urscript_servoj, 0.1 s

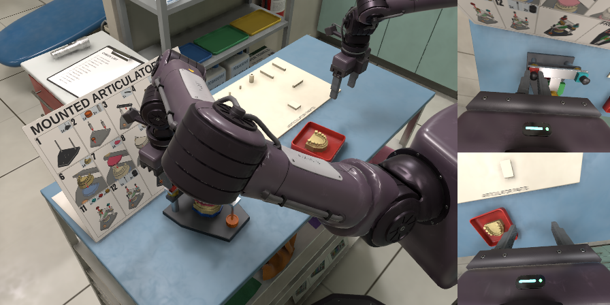R joints 124 21 -124 90 -69 31 140, 529 -121 117, 0 0 -100, 27 -96 0, 73. L joints -10 127 1 107 -67 31 144, 410 446 129, 0 0 -100, 44 -90 0, 15. Torso joints 695. Base. Camera -143 589 791, 62 -32 -72, -44 -90 1
servoj([2.1667, 0.3728, -2.1698, 1.5758, -1.2090, 0.5436, 2.4382]) # right
rq_move(86) # right
servoj([-0.1797, 2.2087, 0.0178, 1.8723, -1.1758, 0.5345, 2.5075]) # left
rq_move(220) # left
set_torso([0.695])
set_base([0.000, 0.000, 0.0000])

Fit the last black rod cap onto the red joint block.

servoj([-0.1800, 2.2100, 0.0195, 1.8714, -1.1760, 0.5377, 2.5072]) # left
rq_move(162) # left
set_base([0.000, 0.000, 0.0003])
